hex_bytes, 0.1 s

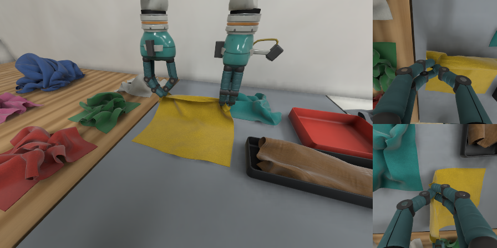R 108 167 318, 0 100 -1, -30 -1 -96, 0, tips 0 -7 146, 12 1 145, -12 5 147. L -70 166 373, 0 100 0, 96 0 -28, 0, tips 0 4 146, 12 -8 148, -12 -2 145. Base. Head 0 38. Camera 248, 0 62 79, 100 0 0

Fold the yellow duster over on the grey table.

80C8337F67DB7ED7FEFED8008008008008008008008008007CA7FF7F582E7D3800FFF800800800800800800800800800800800800800800
